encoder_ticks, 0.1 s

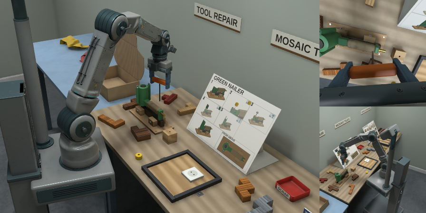R joints -21 23 18 97 -8 61 9, 475 287 237, 0 0 -100, 53 -85 0, 83. Torso joints 560. Base. Camera -5 -1241 980, 26 84 -48, 95 -30 0
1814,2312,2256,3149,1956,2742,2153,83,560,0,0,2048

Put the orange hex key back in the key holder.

1857,2286,2229,3223,1970,2692,2165,73,560,0,0,2048
